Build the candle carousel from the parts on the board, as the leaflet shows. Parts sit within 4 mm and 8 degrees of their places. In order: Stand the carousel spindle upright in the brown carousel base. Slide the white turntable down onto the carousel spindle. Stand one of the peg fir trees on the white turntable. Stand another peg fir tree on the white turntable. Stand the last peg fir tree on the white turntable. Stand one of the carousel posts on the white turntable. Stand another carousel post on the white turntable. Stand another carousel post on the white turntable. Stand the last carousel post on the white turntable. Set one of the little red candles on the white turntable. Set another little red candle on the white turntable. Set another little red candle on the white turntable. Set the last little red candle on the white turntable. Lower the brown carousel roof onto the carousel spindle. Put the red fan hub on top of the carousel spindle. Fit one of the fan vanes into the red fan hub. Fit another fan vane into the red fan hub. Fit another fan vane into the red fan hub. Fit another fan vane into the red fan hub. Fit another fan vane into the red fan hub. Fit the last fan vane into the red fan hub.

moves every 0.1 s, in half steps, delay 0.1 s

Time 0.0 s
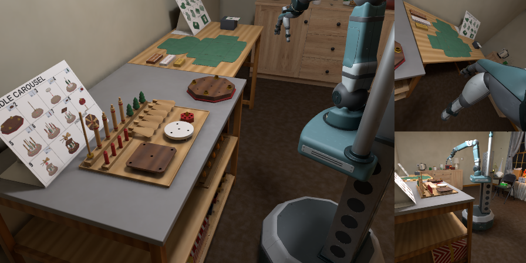C534 R601617622499600500476500597096t515488623i521606624m504606625e634549510

hold
Rm500498500
Ri498500500m500481499
Ri496500500m500456485
Ri495500500m501445462
Rm502459456
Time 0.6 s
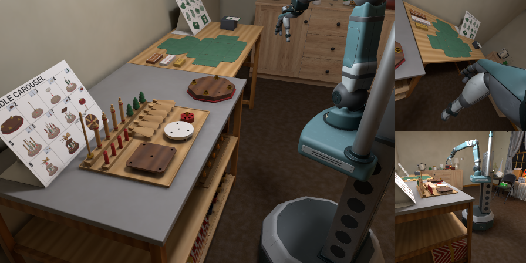C534 R601617622499600500476500597086t515488623i518605624m504572617e634549510

Ri498500500m502483469
Rm501496487
Rm500499494
Rm500500496
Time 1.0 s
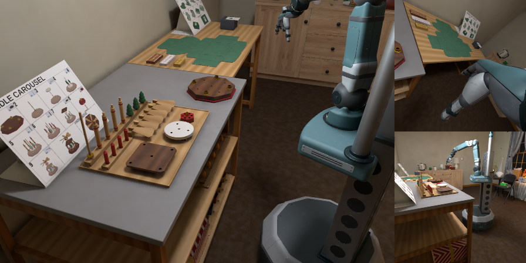C534 R601617622499600500476500597072t515488623i516605624m506544578e634549510

Rm500500497 B499500503
B497500512
B494500525
B490500537
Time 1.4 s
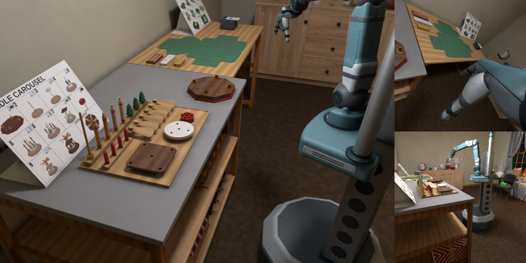C534 R599618620499600500474500597072t515488623i516605624m506544575e634549510

R498500499 B487499547
B485499557
B484499564
B482499569
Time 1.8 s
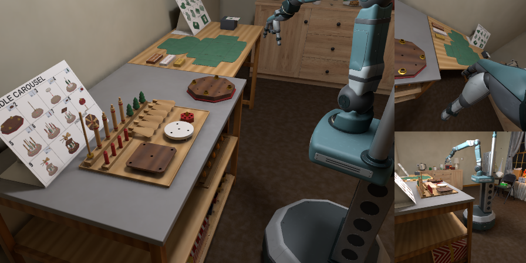C534 R584618607499600499460500591072t515488623i516605624m506544575e636549505

B481499573
R500498497 B480498576
B480498578
B480498574
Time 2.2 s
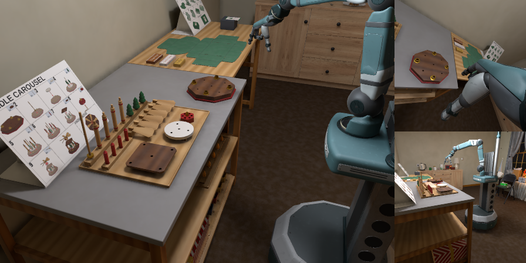C534 R566617585499600499440500580072t515488623i516605624m506544575e639549497

B482499569
B483499564
B485499559
R499500502 B487499550
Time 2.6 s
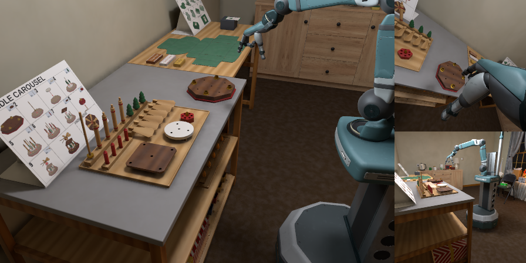C534 R555617561499600499425500566072t515488623i516605624m506544575e645549490

B490499539
R499502502 B493499527
B496500516
R502500501 B500500506
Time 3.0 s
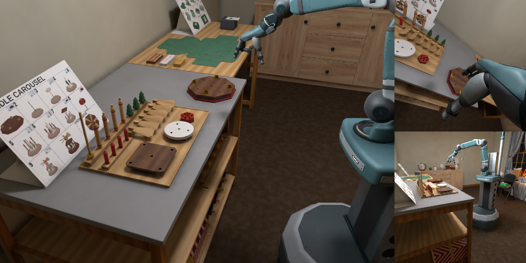C534 R551617549500600499418500557072t515488623i516605624m506544575e648549487

B509500501
B522500500
B535500501
B546500502
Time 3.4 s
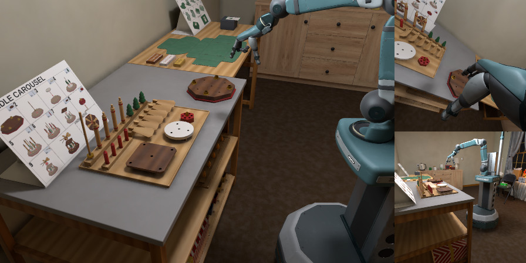C534 R545617549499600499418500557072t515488623i516605624m506544575e645549487

B554500502
B559500501
B562500501
B563500501
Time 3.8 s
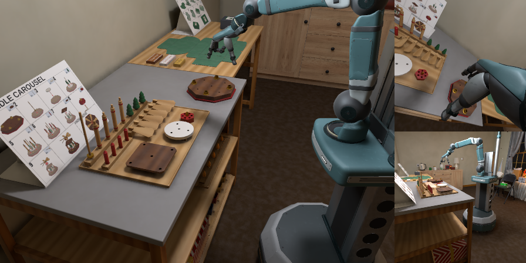C534 R521617549500600499418500557072t515488623i516605624m506544575e622549487

B560500501
B555500501
B547500500
B537500500
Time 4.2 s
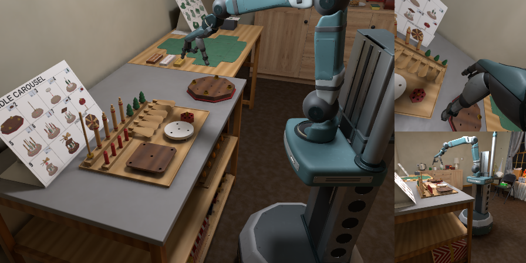C534 R495618549500600499418500557072t515488623i516605624m506544575e596549487

B524500500
B512500500
R503498500
hold
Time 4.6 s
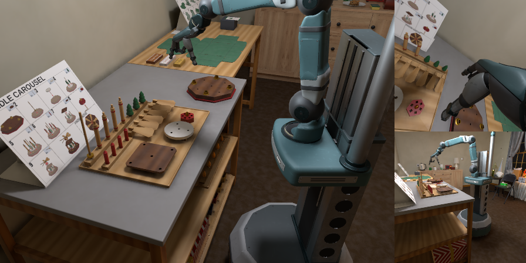C534 R486617549500600499418500557072t515488623i516605624m506544575e584549487

hold
hold
R479494510t500502501i500498501 B500500500
R457486516500498500500t500512501i500489501
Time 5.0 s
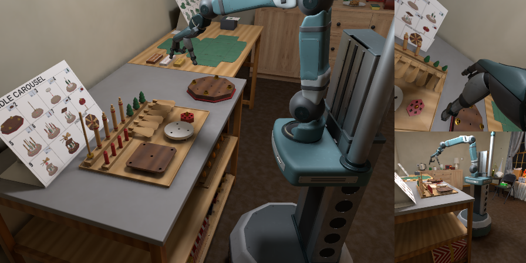C534 R486617549500600499418500557072t515488623i516605624m506544575e584549487

R440484495500492500500i500489501
R437482464500486500500t500512501i500486501
R444484430502480501500t500507499i499487500
R453488406502478501500t500506499i500488500
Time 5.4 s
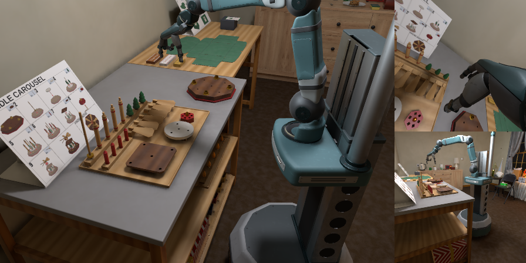C534 R473614545500600499414500550050t515502625i516590626m506544575e577550491

R458490395502476501500t500509500i500489500
R461490392500476500500t500511500i500488500
R465492390499476502500t500510500i500490500
R468492388499476502500t500509500i500495500
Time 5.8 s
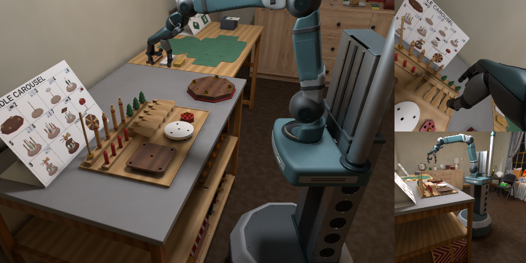C534 R465612524500600500406500534032t515512625i515575626m506544575e576550488

R475494385499476502500t500509500i500497500
R481496384499476502500t500501499i500495499
R486496383499476502500t501514497i502482496m500500497
R489496383499476502500t500505499i500495499m500500499
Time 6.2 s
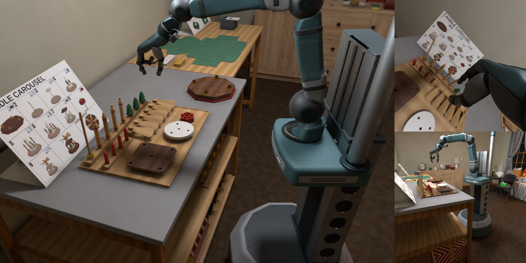C534 R460610500499600500401499516022t515520624i516569625m506544574e576550485

R491498387500476500500t501516497i501488497m500500498
R493500391500478500500t500497501i499510502m500500502
R496500412499482502500i499510502
R497498437499488502500t499492502
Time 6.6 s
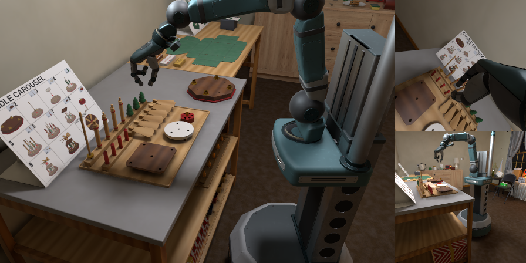C534 R458610478499600500400499499010t516529623i516563624m506543574e576550482

R498498464
hold
hold
R501500498500500500500
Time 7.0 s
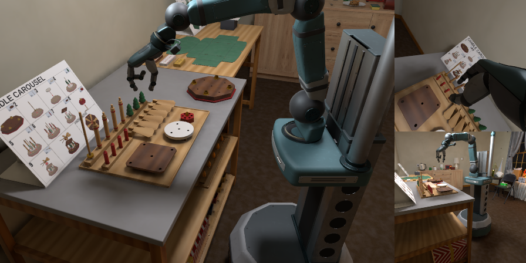C534 R458610472498600500400498495019t515523624i515570625m506544575e576550481

hold
hold
R484492499
R463484496
R439492497
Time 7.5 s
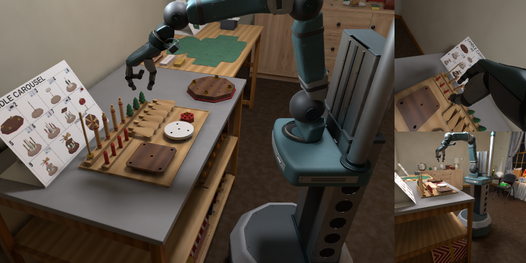C534 R456608471498600500400498495019t515523625i515570625m506544575e575550481

R420504496
R410514493500498500500
R405516493
R404518494
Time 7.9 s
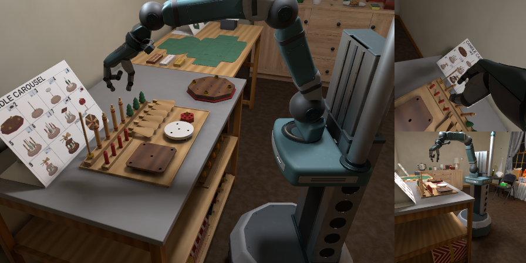C534 R438610470499600500400499495019t515523625i515570625m506544575e558556480

R404518494
R408522492
R414526494
R425534496
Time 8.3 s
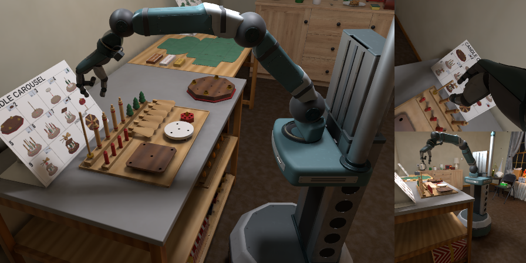C534 R418614468499600500400499495019t515523625i515570625m506544575e537569479

R436540497
R458540497
R480534498
R493518500
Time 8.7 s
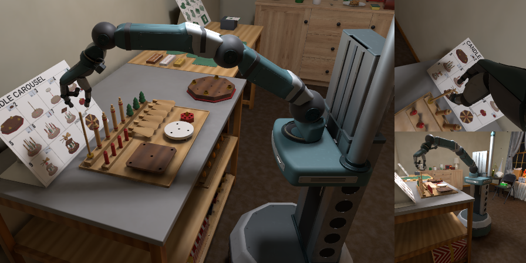C534 R407622468499600500400499495019t515523625i515570625m506544575e523584478

hold
R500500500
hold
R500502500t500507500i500495500
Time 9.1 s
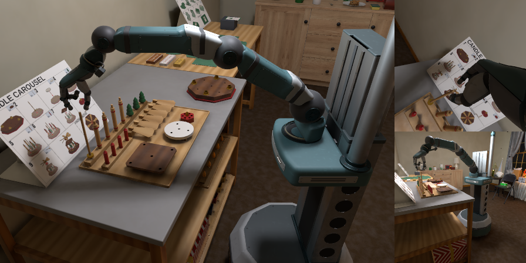C534 R406624468498600500400498495019t515523625i515570625m506544575e523585478

R502514501
R502528501t500506500i500495500
R502534501t500505500i500495500
R500538500t500504500i500495500
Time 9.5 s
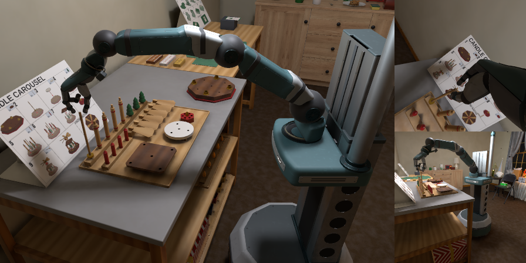C534 R406628468498600500400498495010t515530625i516565626m506544575e523584478

R500536500t500505500i500494500
R500530500t500505500i500494500
R500516500t500505500i501494500
Rt500505500i501494500
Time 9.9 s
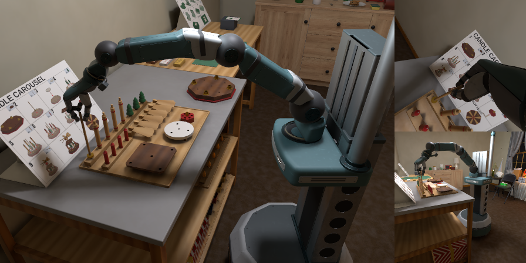C534 R406635468498600500400498495001t515535625i516558626m506544575e524583478

Rt500505500i501494500
Rt500505498i501494498m500500499
Rt501511496i502488495m500500497
Rt502516493i503484492
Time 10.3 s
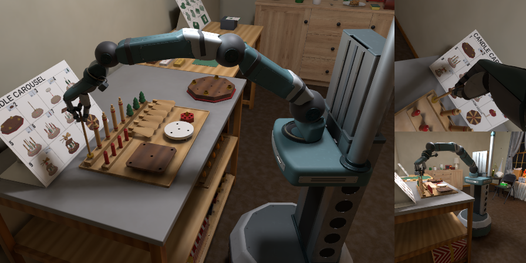C534 R406635468498600500400498495000t515537625i516555626m506544574e524583478

Ri502486494m500500497
Rt501511496i501491496m500500497
R500496503t501506498i500495498m500500497
R500480503m500500497
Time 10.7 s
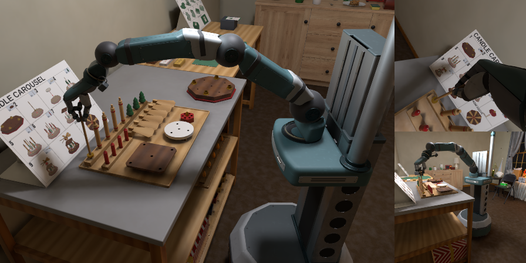C534 R406635468498600500400498495000t515538624i516555625m506544570e524583478

R500460500m500500497
R502440501i501493498m500500497
R508426506
R520414517500502500500m500500497
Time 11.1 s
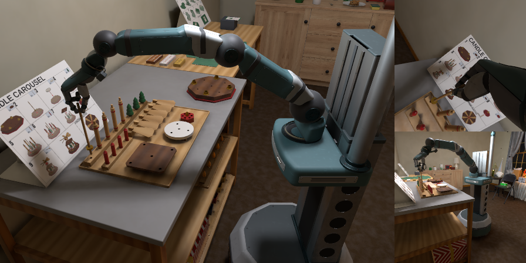C534 R406627468498600500400498495000t515538624i516556625m506544567e524584478

R534408528500504500500
R551416545500506500500
R565434557500508500500
R576454565500510500500
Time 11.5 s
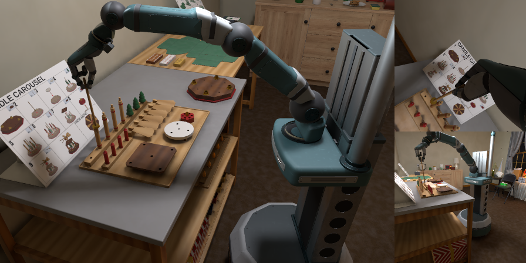C534 R415607476498600500400498498000t515538624i516555626m506544564e530576480

R580472570500512497500t502508498i502492497m500501499
R582486574500514497500t502509497i502490496
R581494576500514500500t502511497i502489496
R584502575500514500500t502513495i502488495m500500499
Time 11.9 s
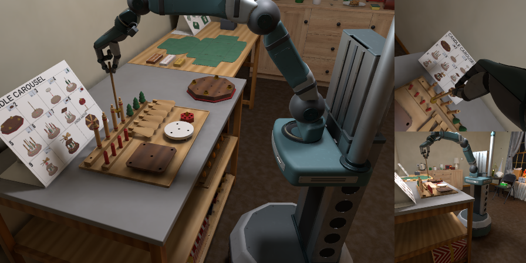C534 R432602491498600500400498508000t515538624i517555625m506545563e548561485

R584508575501516498500t502514495i502487495
R582512579501516498500t502515494i502486494
R580512580501518498500t502514495
R580512580501518498500
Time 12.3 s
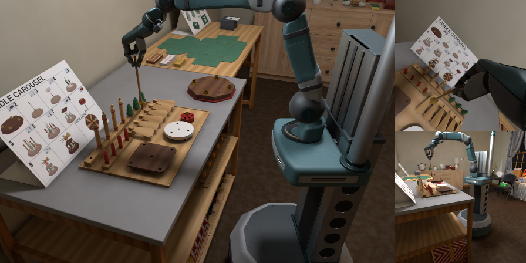C534 R450604507498600500402498520000t516539624i517555625m506545563e565553487

R577512583501520498500
R574512586501522498500
R573514587501522498500
R572512589501522498500
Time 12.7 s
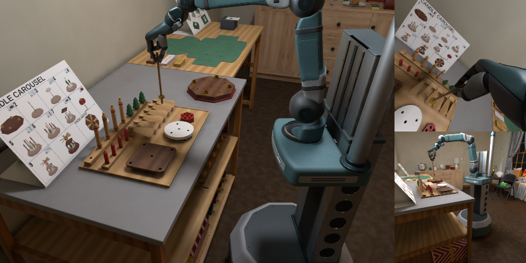C534 R467607524498600501406498535000t516539624i518555625m506545563e578550487

R570512592501524498500
R569512594501524498500
R567514596501524498500
R565512599500526500500
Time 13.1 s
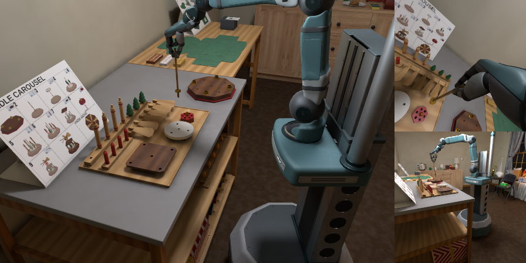C534 R481609542498600501414498550000t516539624i518555625m506545563e585549486

R564514601500526500500
R561514601501524498500
R558514602501524498500t503514495
R557512603501524498500
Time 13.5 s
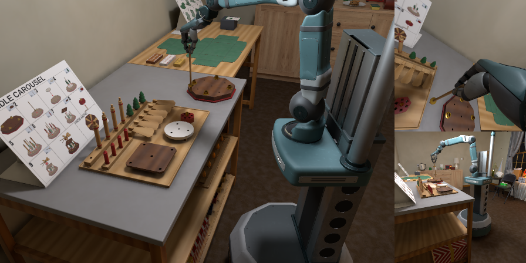C534 R494613563499600501425498566000t516539624i518555625m506545563e585549488

R557512603501524498500
R556514605502522501500
R554516604502522501500
R552518600501520498500
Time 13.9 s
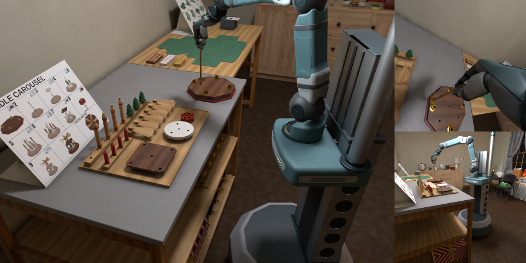C534 R505616584499600501438498578000t516539624i518555625m506545563e582550494

R550520596501518498500
R546528588503516500500
R541536575502514501500
R529542552500510500500
